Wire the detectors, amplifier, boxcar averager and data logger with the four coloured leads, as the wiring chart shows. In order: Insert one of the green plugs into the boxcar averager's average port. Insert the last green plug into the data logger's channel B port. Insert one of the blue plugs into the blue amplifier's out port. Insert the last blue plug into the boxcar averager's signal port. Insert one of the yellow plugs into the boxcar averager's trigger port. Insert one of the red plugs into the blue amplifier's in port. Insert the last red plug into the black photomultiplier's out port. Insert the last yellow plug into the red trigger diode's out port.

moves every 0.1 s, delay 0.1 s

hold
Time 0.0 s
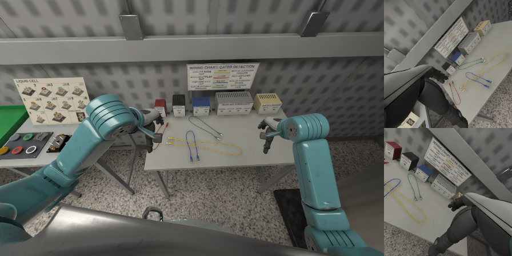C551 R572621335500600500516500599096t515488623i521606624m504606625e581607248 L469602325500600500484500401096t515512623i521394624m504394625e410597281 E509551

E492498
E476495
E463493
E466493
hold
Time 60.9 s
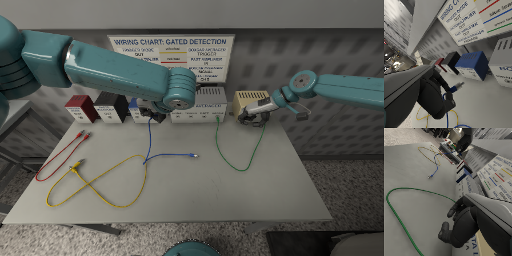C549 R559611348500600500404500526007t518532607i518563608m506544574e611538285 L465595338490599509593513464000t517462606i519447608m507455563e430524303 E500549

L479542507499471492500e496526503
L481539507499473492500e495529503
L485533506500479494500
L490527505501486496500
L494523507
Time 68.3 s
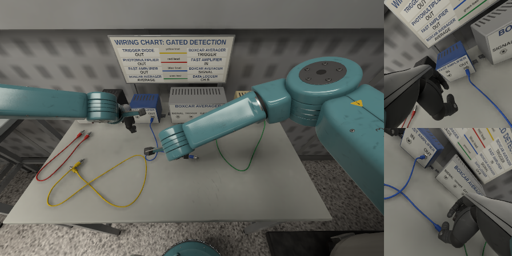C549 R498617324510600498519500598007t518532607i518563608m506544574e555540305 L441610348508600501522499403007t518469607i518437608m507457574e388532284 E500549

L480501498500535501500e474505472
L480501498500534501500e481505477
L481499498500533502500
L483500498501530502500
L485500500501527501500
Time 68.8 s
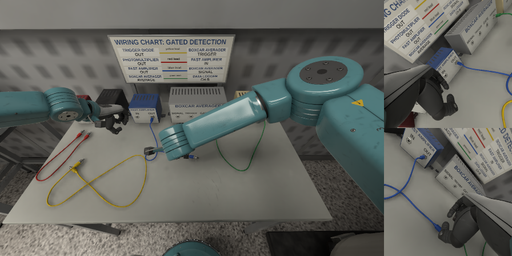C549 R498617324510600498519500598007t518532607i518563608m506544574e556539305 L430610346505600498463500407007t518469607i518437608m507457574e378533273 E500549

L486501499501526501500e495512494
L485500499501527501500e494522493
L483501497501529502500
L483500498501531501500
L483500498501533501500
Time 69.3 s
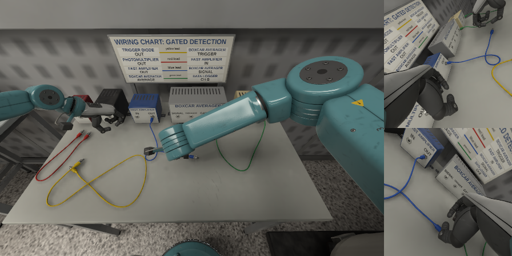C549 R498617324510600498519500598007t518532607i518563608m506544574e556539304 L421610346501600498422500437007t518469607i518437608m507457574e376540270 E500549

L484500498502532501500
L485500498502529500500
L488500498501523500500
L491500499501517501500
L495500500501510501500
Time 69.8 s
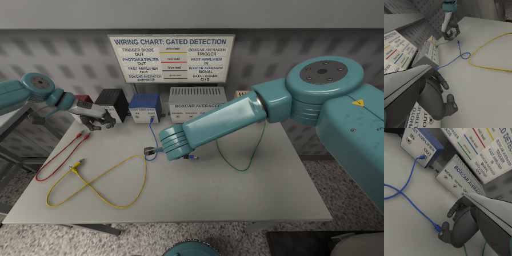C549 R498617324510600498519500598007t518532607i518563608m506544574e556539304 L414610345500600500402500480007t518469607i518437608m507457574e380545276 E500549

hold
hold
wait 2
R501510500
R501519500
R500522500
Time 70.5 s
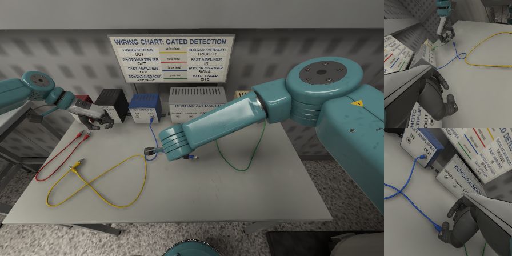C549 R498620324510599498519500598007t518532607i518563608m506544574e555542304 L413610345500600500401500483007t518469607i518437608m507457574e381545276 E500549

R500520501
R500517500
R500514500
R500511499e502514498
R500507500e503514498
